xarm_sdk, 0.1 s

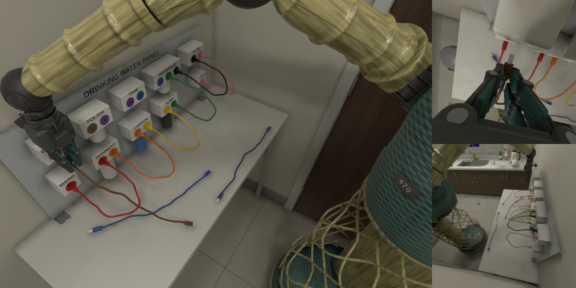R 957 -286 312, 1 -2 -100, -69 -72 1, 13. Base. Camera 683 231 867, -17 -67 -72, -98 20 4
arm.set_servo_cartesian([956.8, -285.6, 312.4, 179.4, -1.4, -44.0])
arm.set_gripper_position(99)
base.move(0.0, 0.0, 0.0)

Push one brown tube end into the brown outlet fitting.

arm.set_servo_cartesian([967.6, -296.8, 311.8, 179.5, -1.4, -44.0])
arm.set_gripper_position(0)
